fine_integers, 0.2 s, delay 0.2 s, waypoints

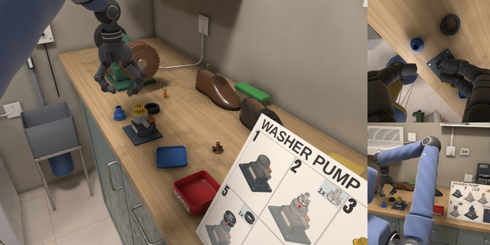R 636 176 118, 3 -3 -100, 76 -65 4, 45, tips 0 -34 158, 15 33 160, -15 33 160. Base. Camera 385 -710 559, 40 74 -53, 87 -49 -2
63606,17612,11839,28168,12911,196,4487,0,-3436,15827,1517,3310,15994,-1517,3291,16019,0,0,0

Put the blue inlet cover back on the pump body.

62566,22048,6738,27388,14697,298,4481,0,-3411,15820,1517,3319,15985,-1517,3317,16006,-1,66,3
